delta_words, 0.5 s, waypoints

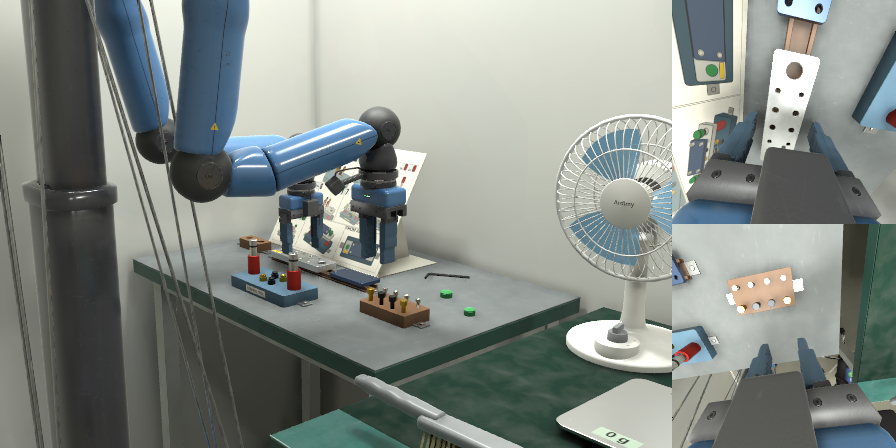R 73 369 1352, 0 100 0, 64 0 -77, 39. L -80 460 1756, 1 100 0, -77 1 -64, 74. Base. Camera 511, 0 23 97, 100 0 0

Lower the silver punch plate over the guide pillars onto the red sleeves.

R right 1 tipaway 0 L down 28 tipleft 1 B500500500
